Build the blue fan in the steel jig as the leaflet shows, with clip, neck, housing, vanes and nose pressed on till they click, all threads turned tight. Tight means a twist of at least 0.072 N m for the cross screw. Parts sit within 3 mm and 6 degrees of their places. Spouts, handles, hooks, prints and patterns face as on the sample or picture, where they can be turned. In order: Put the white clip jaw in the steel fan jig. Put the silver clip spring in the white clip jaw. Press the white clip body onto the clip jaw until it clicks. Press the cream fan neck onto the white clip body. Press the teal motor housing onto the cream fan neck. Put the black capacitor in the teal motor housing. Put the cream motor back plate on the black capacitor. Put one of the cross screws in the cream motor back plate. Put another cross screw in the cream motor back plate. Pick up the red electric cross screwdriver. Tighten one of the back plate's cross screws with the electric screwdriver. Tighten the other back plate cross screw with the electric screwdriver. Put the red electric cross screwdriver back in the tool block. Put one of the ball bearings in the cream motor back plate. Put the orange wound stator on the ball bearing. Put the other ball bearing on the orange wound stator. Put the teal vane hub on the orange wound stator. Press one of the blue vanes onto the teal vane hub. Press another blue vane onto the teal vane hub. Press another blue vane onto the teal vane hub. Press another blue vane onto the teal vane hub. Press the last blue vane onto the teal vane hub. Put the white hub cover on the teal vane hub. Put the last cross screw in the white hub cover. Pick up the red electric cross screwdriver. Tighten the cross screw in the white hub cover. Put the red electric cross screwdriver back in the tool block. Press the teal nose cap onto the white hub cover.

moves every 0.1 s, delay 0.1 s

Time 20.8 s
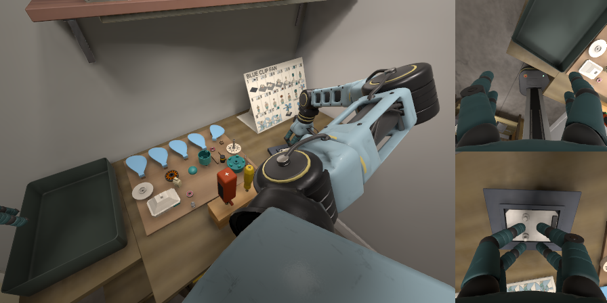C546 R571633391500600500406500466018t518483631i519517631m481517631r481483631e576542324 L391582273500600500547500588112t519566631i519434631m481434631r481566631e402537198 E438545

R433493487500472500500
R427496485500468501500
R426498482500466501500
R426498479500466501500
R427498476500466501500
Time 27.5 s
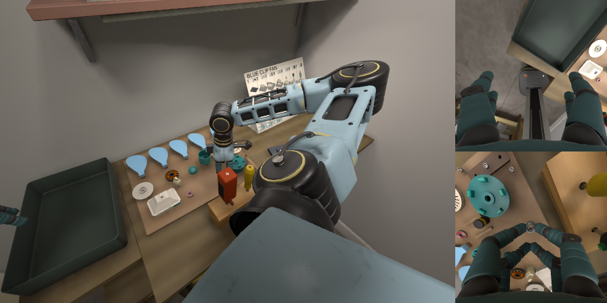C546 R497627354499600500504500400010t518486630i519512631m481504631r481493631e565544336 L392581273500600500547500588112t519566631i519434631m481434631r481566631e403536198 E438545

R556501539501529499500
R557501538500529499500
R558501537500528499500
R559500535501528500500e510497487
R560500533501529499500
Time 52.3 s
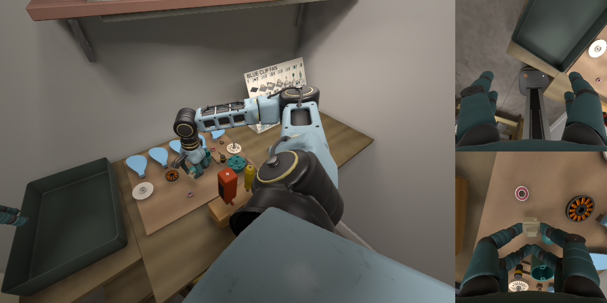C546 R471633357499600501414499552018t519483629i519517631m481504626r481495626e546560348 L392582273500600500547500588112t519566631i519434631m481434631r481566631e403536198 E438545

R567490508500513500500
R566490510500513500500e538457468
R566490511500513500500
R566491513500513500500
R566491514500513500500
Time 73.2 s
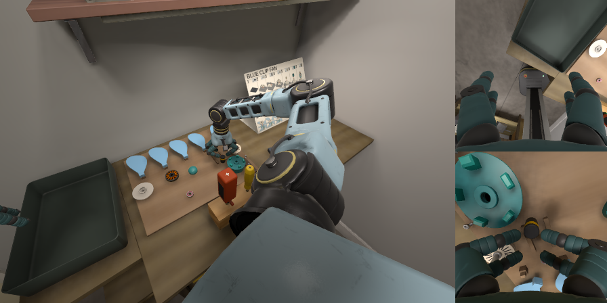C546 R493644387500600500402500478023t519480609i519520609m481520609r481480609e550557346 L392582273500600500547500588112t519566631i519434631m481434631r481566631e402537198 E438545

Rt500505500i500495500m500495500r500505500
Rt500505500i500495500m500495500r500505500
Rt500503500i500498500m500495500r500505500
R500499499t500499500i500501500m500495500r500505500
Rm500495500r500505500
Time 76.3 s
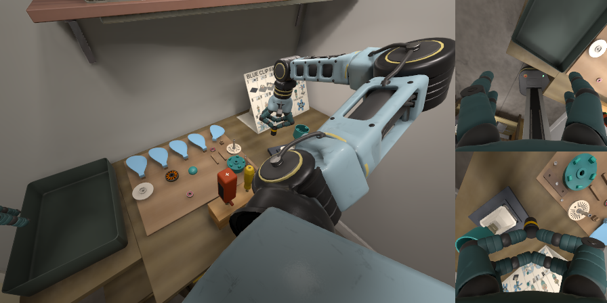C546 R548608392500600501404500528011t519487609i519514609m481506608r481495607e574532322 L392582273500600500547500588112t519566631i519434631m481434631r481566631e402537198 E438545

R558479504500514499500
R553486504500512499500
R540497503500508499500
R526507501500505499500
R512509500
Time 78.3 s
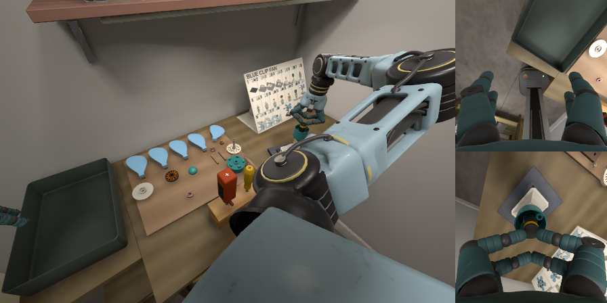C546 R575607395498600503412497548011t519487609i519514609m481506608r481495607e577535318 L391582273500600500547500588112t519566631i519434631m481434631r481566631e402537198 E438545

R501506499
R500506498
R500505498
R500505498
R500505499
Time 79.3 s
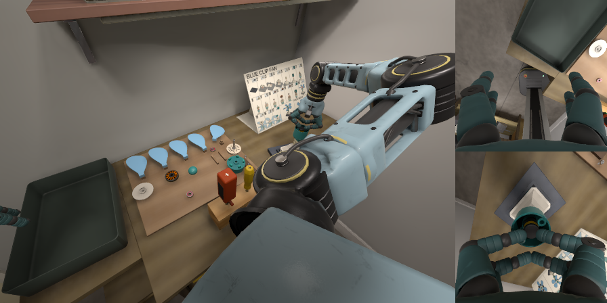C546 R574613395498600503412497547011t519487609i519514609m481506608r481495607e577536319 L391582273500600500547500588112t519566631i519434631m481434631r481566631e402537198 E438545

R501502498
hold
hold
R501500499
hold
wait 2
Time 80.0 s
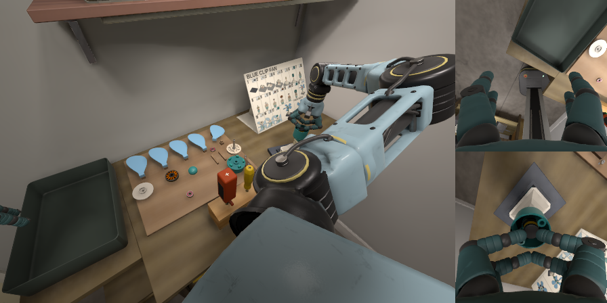C546 R575613395498600503412497547011t519487608i519514609m481506608r481495607e577537320 L391582273500600500547500588112t519566631i519434631m481434631r481566631e402537198 E438545

Rt500507497i500487491
hold
Rt500505498i500491494m500494496r500505496
R500499499t500501499i500498498m500499499r500501499
R500498499t500498500i500502500m500502500r500498500
Rt500496500i500504500m500504500r500496500
Rt500494500i500506500m500505500r500495500
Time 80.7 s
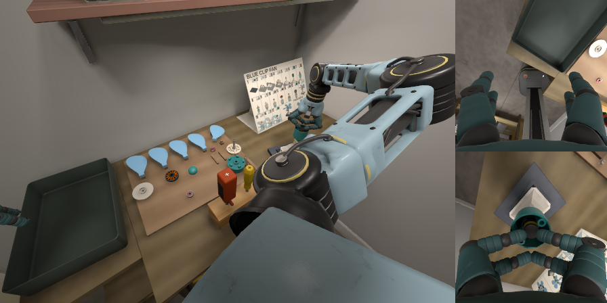C546 R574613395498600503412497547011t519487609i519514609m481507608r481494608e577537320 L391582273500600500547500588112t519566631i519434631m481434631r481566631e402537198 E438545

Rt500497500i500502500m500509500r500491500
R501498498i500501500m500508501r500492501
hold
R500497498
R500496499
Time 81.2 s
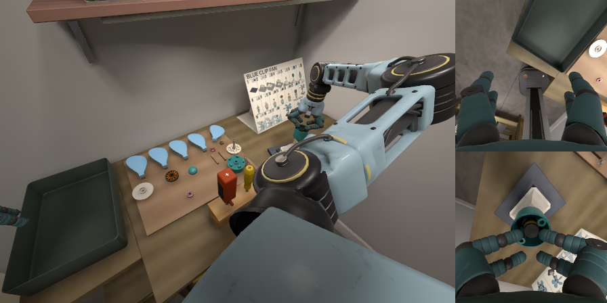C546 R575613395498600503412497547020t519482609i519518609m481516609r481485608e577536319 L391582273500600500547500588112t519566631i519434631m481434631r481566631e402537198 E438545

R500494499m500501500r500499500
R500491499
R500486498
R500481498
R500479498
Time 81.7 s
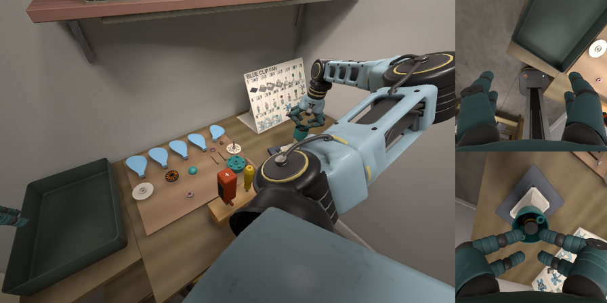C546 R574610395498600503412497548019t519482609i519518609m481517609r481483609e577536319 L391582273500600500547500588112t519566631i519434631m481434631r481566631e402537198 E438545

R501485499
R501492499
hold
hold
hold
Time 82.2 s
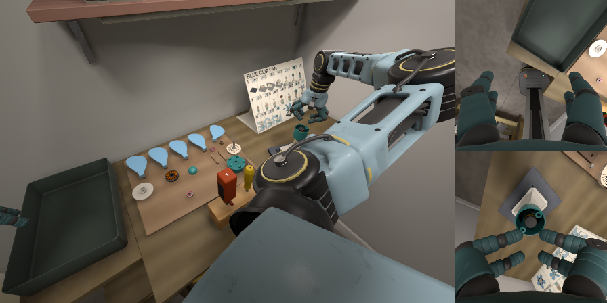C546 R574605395498600503412497547019t519482609i519518609m481517609r481483609e577534318 L391582273500600500547500588112t519566631i519434631m481434631r481566631e402537198 E438545

Rt500497505i500503505m500503505r500497505
Rt500486516i500514516m500515516r500485516
Rt500469522i500533522m500533522r500467522
Rt500459517i500539518m500539518r500461518
Rt500466507i500533509m500534509r500466509
Ri500523502m500523502r500477502
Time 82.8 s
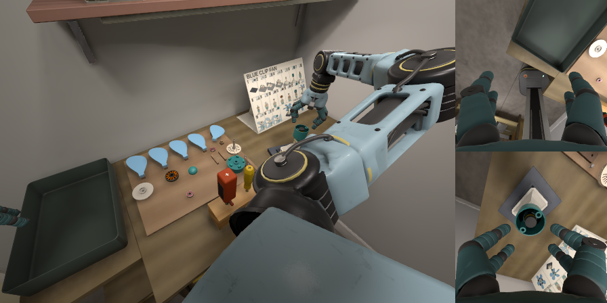C546 R574605395498600503412497547073t519454631i519544630m481543629r481457629e577534318 L391582273500600500547500588112t519566631i519434631m481434631r481566631e402537198 E438545

Rt500492499i500512499
hold
Rt500501500i500499499m500499499r500501499
R498493498t500513500i500488500m500488500r500512500
R495484499500499500500
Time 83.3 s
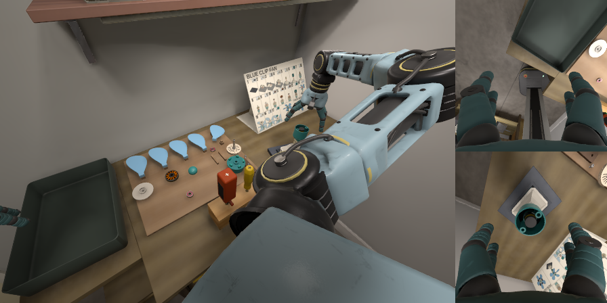C546 R574605395498600503412497547112t519435631i519565631m481565631r481436631e577534318 L391582273500600500547500588112t519566631i519434631m481434631r481566631e402537198 E438545

R484481500500496500500t500511500i500489500m500489500r500512500
R470484501500492500500t500511500i500490500m500490500r500511500
R453495502500488500500t500512500i500490500m500490500r500511500
R440506503499486499500i500489500m500490500r500510500
R432516504499484499500t500504500i500497500m500497500r500504500
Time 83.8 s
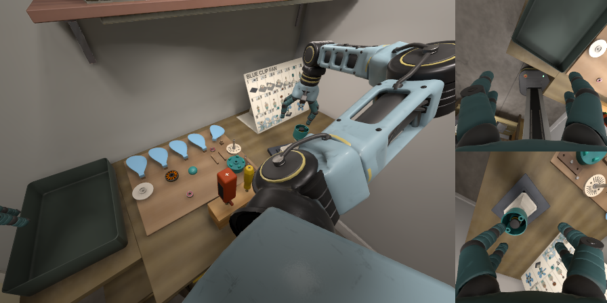C546 R563599396498600503408497538076t519455631i519548632m481548632r481453631e576532319 L391582273500600500547500588112t519566631i519434631m481434631r481566631e402537198 E438545

R429521504499483500500t500502500i500497500m500497500r500504500
R428523504499482500500m500499500r500501500
R429523504500482500500t500506500i500492500m500492500r500509500
R429524504500482500500t500501500i500500499m500500499r500501500
R430525504500482500500t500499500i500499500m500498500
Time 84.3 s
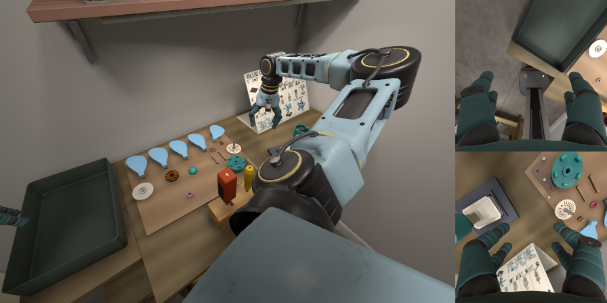C546 R532609398500600501401500513065t519461631i519541632m481542632r481460631e569537330 L392582273500600500547500588112t519566631i519434631m481434631r481566631e402537198 E438545

R436529503500483500500
R446533502500485500500
R463533501500489500500
R479529500
R492519499
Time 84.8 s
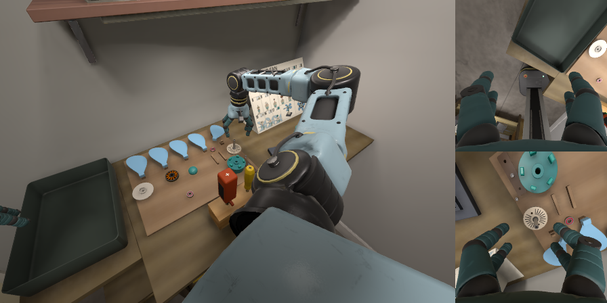C546 R508623400501600500400501491067t519459631i519542632m481541632r481459631e557548342 L392582273500600500547500588112t519566631i519434631m481434631r481566631e403537197 E438545

hold
hold
R500499499
hold
R500499499
R500504499
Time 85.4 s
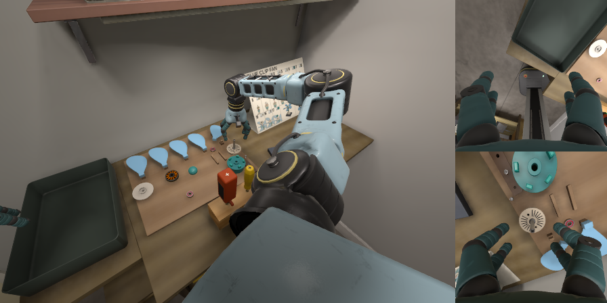C546 R507626400500600500400500490067t519459631i519542632m481541632r481459631e555551344 L392582273500600500547500588112t519566631i519434631m481434631r481566631e402537198 E438545

R499512498
R498520498
R499526498
R499529498
R500530498
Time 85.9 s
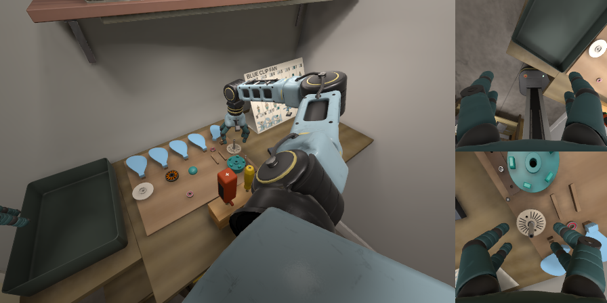C546 R506632400500600500400500490067t519459631i519542632m481541632r481459631e553553345 L392582273500600500547500588112t519566631i519434631m481434631r481566631e402537198 E438545

R500526499
R501522499
R501517499
R501512499
R501507498
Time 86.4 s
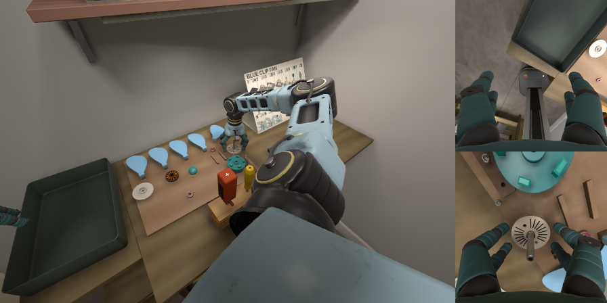C546 R506644400500600500400500490067t519459631i519542632m481541632r481459631e550557346 L392582273500600500547500588112t519566631i519434631m481434631r481566631e402537198 E438545

R500503498
hold
R500499499
Rt500502500i500499500m500499500r500502500
Rt500512500i500489500m500489500r500511500
hold
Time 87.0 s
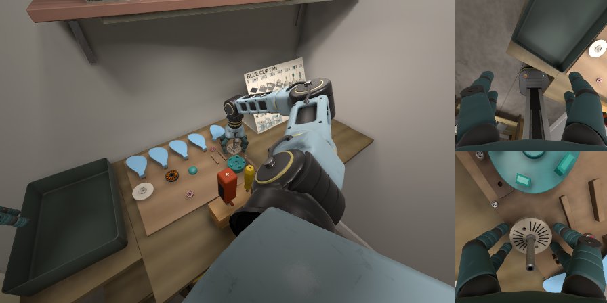C546 R506646400500600500400500490066t519459631i519542632m481541632r481459631e550557346 L392582273500600500547500588112t519566631i519434631m481434631r481566631e402537198 E438545

Rt500506500i500489500m500489500r500510500
Rt500504499i500493499m500493499r500506499
Rt500513497i500480496m500479495r500519496
Rt500522494i500469491m500468490r500531490
Ri500468490m500467490r500532490
hold
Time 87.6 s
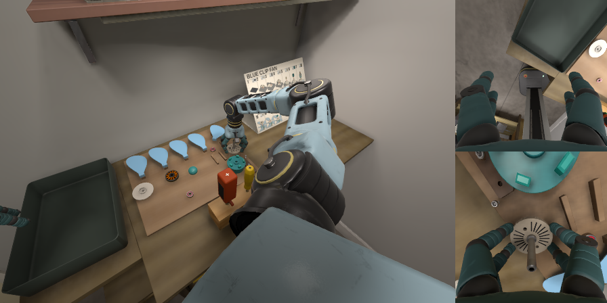C546 R506646400500600500400500490052t519467631i519535631m481535631r481467631e550557346 L392582273500600500547500588112t519566631i519434631m481434631r481566631e402537198 E438545

hold
R506491498500501500500
R513482497500504500500
R523474495500512500500
R531469494500520500500
R536468493500526500500
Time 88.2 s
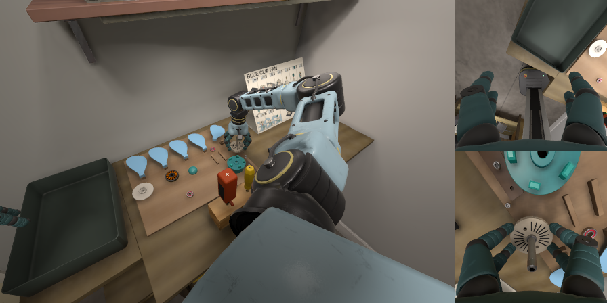C546 R511640399500600500400500498052t519467630i519535631m481534631r481467631e553553345 L392582273500600500547500588112t519566631i519434631m481434631r481566631e402537197 E438545

R537467493500530501500
R536468493500531501500
R536468493500532500500
R537469493500531500500
R537469494500531500500
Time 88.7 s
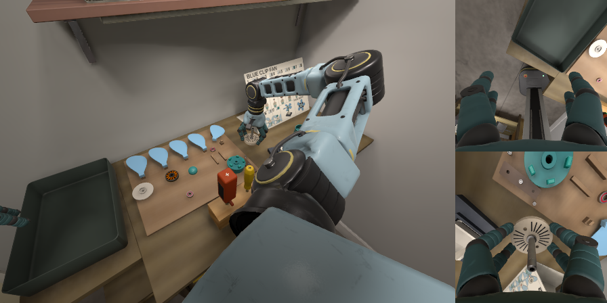C546 R527627397500600501409500542052t519467630i519535631m481534631r481467631e562541337 L392582273500600500547500588112t519566631i519434631m481434631r481566631e402537198 E438545

R537469494500531500500
R537469493499531500500
R537468493500531500500
R537468493500531500500
R537468493500531500500
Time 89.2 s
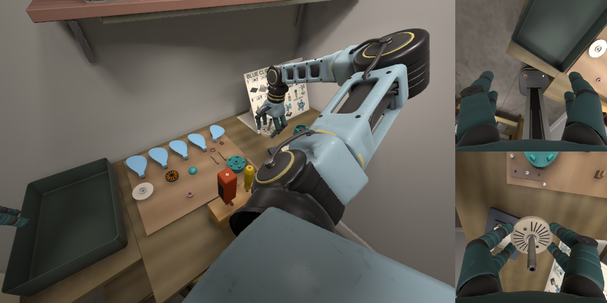C546 R543613395500600501438499579052t519467630i519535631m481534631r481467631e568531328 L392582273500600500547500588112t519566631i519434631m481434631r481566631e402537198 E438545

R537469493500531500500
R537469494500531500500
R537470494500531499500
R539472493500531500500
R539477493500530500500
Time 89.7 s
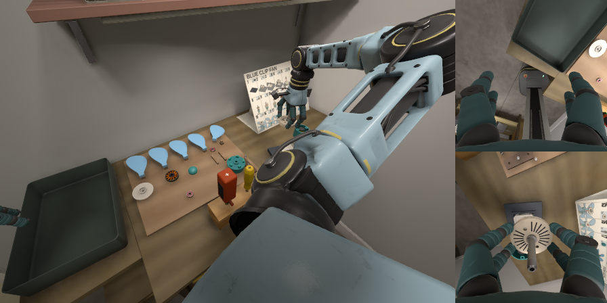C546 R559600392500600501481499598052t519467630i519535631m481534631r481467631e571524320 L391582273500600500547500588112t519566631i519434631m481434631r481566631e402537198 E438545

R537492493500529500500
R531509494499526499500
R520521496500519499500
R511523498500512499500
R504516498
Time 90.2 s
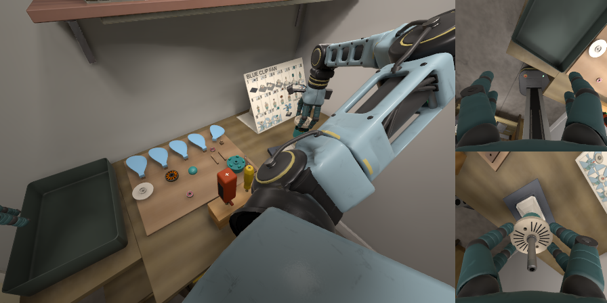C546 R572601390501600500519499598052t519467630i519535631m481534631r481467631e572523317 L391582273500600500547500588112t519566631i519434631m481434631r481566631e402537198 E438545

R501507498500502500500
hold
hold
Ri501468491m501468490r501531491
R500500499i501468491m501468490r501531491
R500502499i501468490m501468489r501531490
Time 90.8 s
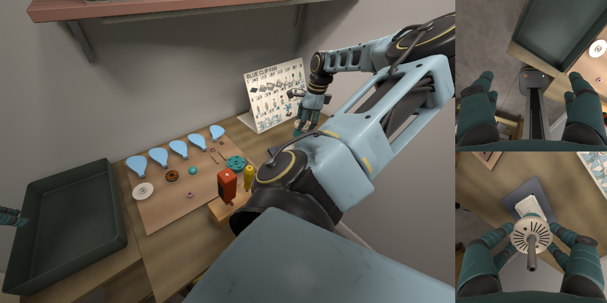C546 R572604390501600500522500597052t519467630i519535631m481534631r481467631e572524317 L391582273500600500547500588112t519566631i519434631m481434631r481566631e402537198 E438545

R500504499i501468490m501468490r501531490
R500505499i501468490m501468490r501531490
R501505499i501469490m501468490r501531490
R501504498i501469490m501468490r501531490
R501504498i502469490m502468490r502531490
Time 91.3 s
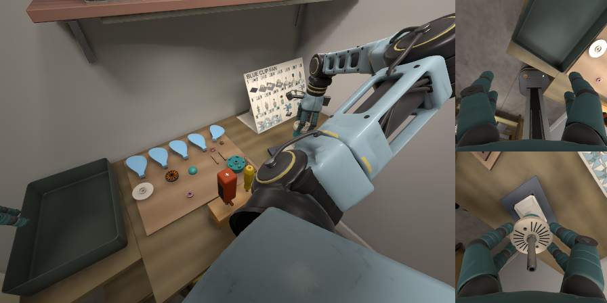C546 R572606390501600500522500597052t519467630i519535631m481534631r481467631e572525318 L391582273500600500547500588112t519566631i519434631m481434631r481566631e402537198 E438545

R500504498i502469490m502468490r502531490
R500504499i502469491m502468490r502531490
R500503499i502469491m502468490r502531490
Ri502469491m502468490r502531490
Ri502469491m502468490r502531490
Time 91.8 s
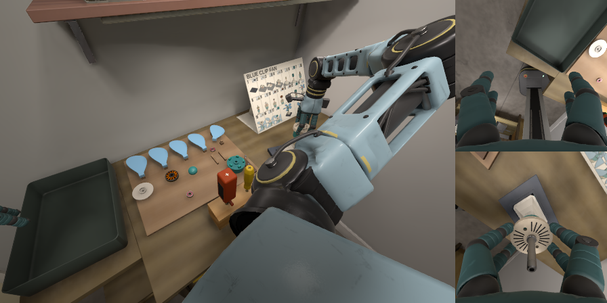C546 R572608390501600500522500597052t519467630i519535631m481534631r481467631e573525319 L391582273500600500547500588112t519566631i519434631m481434631r481566631e402537198 E438545

Ri502469491m502468490r502531491
Ri502468491m502468490r502531491
Rt499517496i502473493m502473493r502526493
Rt499514498i502476495m502475494r502523495
Rt499504502i501487500m501487500r501512500
Rt499485504i501510504m501511504r501489504
Rt499473501i500527501m500528501r500474501
Rt500471498r500470498
Rt500480497m500521497r500476497
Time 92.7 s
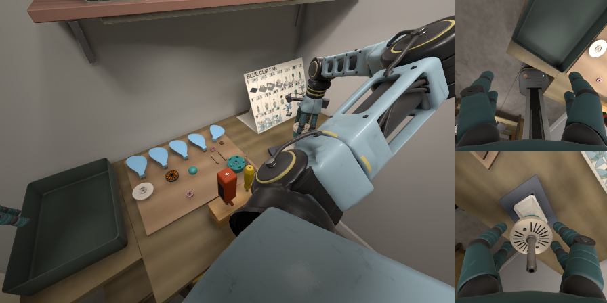C546 R572608391501600500522500597084t518448634i519548634m481549635r481453634e573526319 L391582273500600500547500588112t519566631i519434631m481434631r481566631e402537198 E438545

R500499498i500513497m500512497
Ri500507498
Rt500501500i500503499m500503499r500499500
R501493499t500512500i500490499m500490499r500511500
R501483499
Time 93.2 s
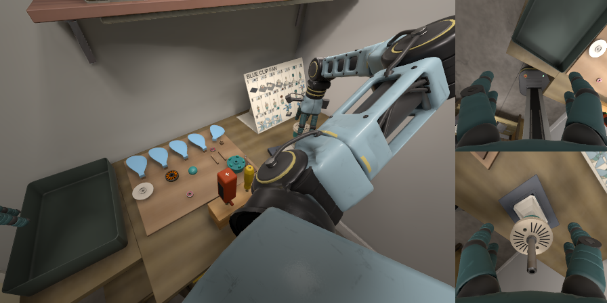C546 R572609390501600500522500597112t519435631i519565631m481565631r481435631e573525319 L391582273500600500547500588112t519566631i519434631m481434631r481566631e402537198 E438545

R500469499t500511499i500489499m500489499r500511499
R500458498t500511499i500489499m500489499r500510499
R499458498t500512497i500488498m500488498r500510500
R497468498t500513490i500488492m500488492r500512494
R489486499500497499500t500517483i500485486m500485486r500512489
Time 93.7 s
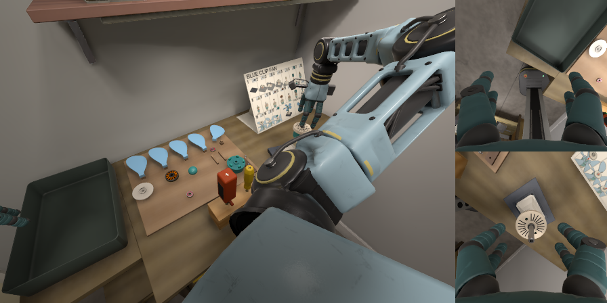C546 R572595390501600500522499597075t519455630i519547630m481547630r481452631e572522316 L391582273500600500547500588112t519566631i519434631m481434631r481566631e402537198 E438545

R478503500500492498500t500515484i500484483m500484483r500516484
R464520501499483495500t500511488i500486486m500486486r500515484e491499512
R451531501499473493500t500509493i500490490m500490490r500512488e487500518
R443538500500466491500t500508496i500491494m500491494r500509491
R440541500501463490500t500510498i500492496m500492496r500508495
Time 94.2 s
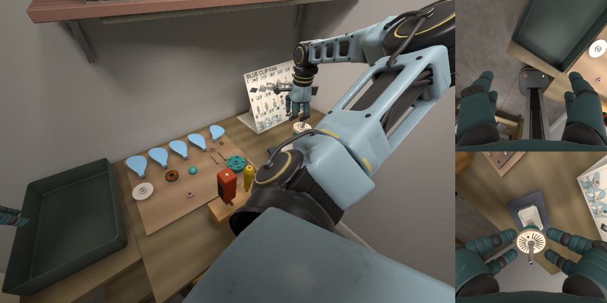C546 R559600391508600500500500600035t519475610i519527612m481527612r481472613e569520318 L391582273500600500547500588112t519566631i519434631m481434631r481566631e402537198 E438545

R439541500503462490500t500506499i500491498m500491498r500509497
R439542500504462491500t500505500i500494499m500494499r500510499
R442545499505462492500t500504500i500495500m500495500r500505500
R447551499506462492500i500495500m500495500r500505500
R458555499507464493500t500502499i500497499m500497499r500502499
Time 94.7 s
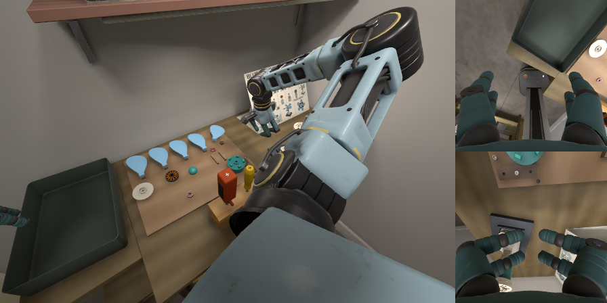C546 R533619392520597512446500584016t519485609i519517609m481517609r481483609e562525330 L392582273500600500547500588112t519566631i519434631m481434631r481566631e402537198 E438545

R469558498507466494500t500505497i500492495m500492495r500508495
R481552498506473496500t500502499i500497498m500497498r500503498
R491541498504482498500t500504498i500494497m500494497r500506497
R497525499t500498502i500502503m500502503r500498503
R500512499i500503503m500503503
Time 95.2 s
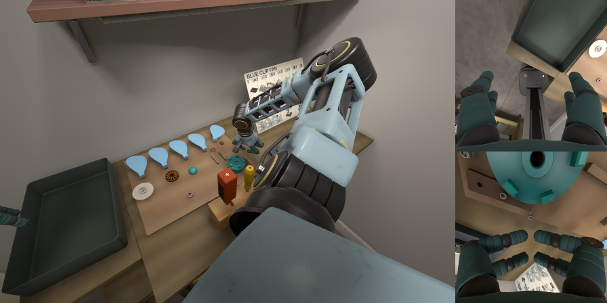C546 R522641392519594528416500555005t519489607i519510606m481511606r481489606e556537340 L392582273500600500547500588112t519566631i519434631m481434631r481566631e402537198 E438545

Rt500497502
R501500498501500500500
hold
R501499499
hold
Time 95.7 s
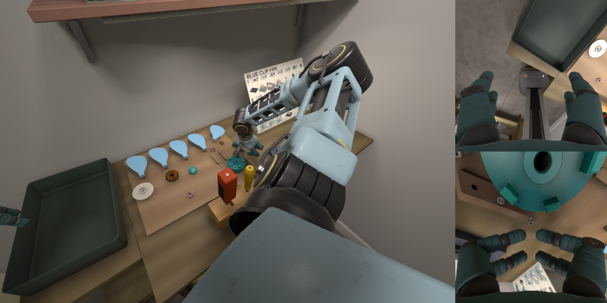C546 R522643392518594529416500554012t519486609i519514609m481514609r481486609e555538341 L392582273500600500547500588112t519566631i519434631m481434631r481566631e402537198 E438545

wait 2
Re505507499
Re509512498
Re511514497
Re511517497
Re511515496
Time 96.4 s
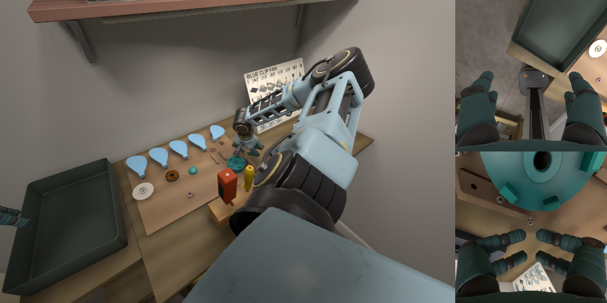C546 R522643393518594529416500554012t519486609i519514609m481514609r481486609e558541340 L392582273500600500547500588112t519566631i519434631m481434631r481566631e402537198 E438545

Re509516497
Re508515497
hold
hold
hold
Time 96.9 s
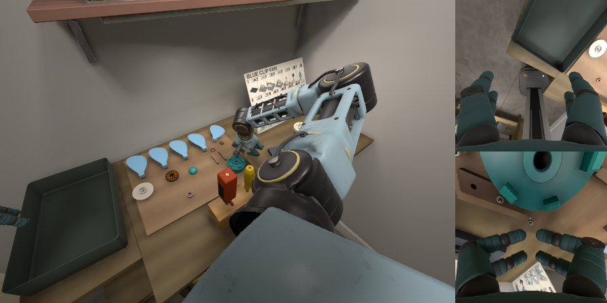C546 R522643392518594529416500554012t519486609i519514609m481514609r481486609e562547339 L392582273500600500547500588112t519566631i519434631m481434631r481566631e402537198 E438545

hold
R500504499
R500509499
R501512498
R501510498
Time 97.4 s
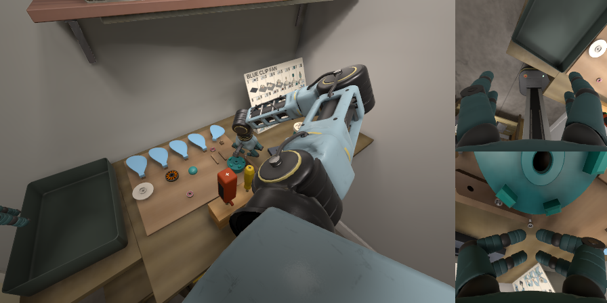C546 R522645393518594529416500554012t519486609i519514609m481514609r481486609e562548339 L392582273500600500547500588112t519566631i519434631m481434631r481566631e402537198 E438545

R501506499
R500502499500500500500
hold
hold
Rt500505500i500495500m500495500r500505500
hold
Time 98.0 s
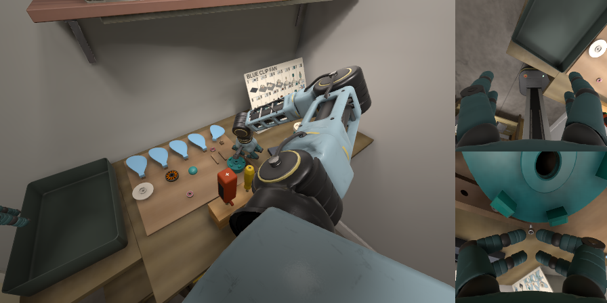C546 R522647392519594529416500554012t519486609i519514609m481514609r481486609e561549340 L392582273500600500547500588112t519566631i519434631m481434631r481566631e402537198 E438545

Rt500505500i500495500m500495500r500505500
Rt500505500i500495500m500495500r500505500
Rt500501500i500499500m500495500r500505500
R500499499m500499500r500501500
Rt500501499i500497498m500499498r500502498
